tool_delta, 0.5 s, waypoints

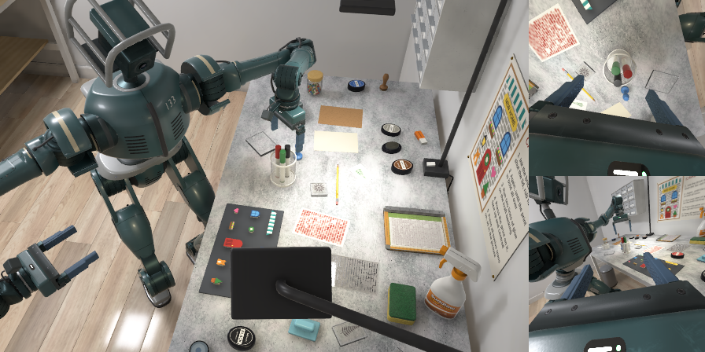R -430 847 584, 72 0 70, 70 0 -72, 90. L 50 903 996, 0 100 -1, -58 1 82, 110. Base. Camera 1086, -1 73 68, 100 2 0

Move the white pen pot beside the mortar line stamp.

R500500500 L503507604500500501500
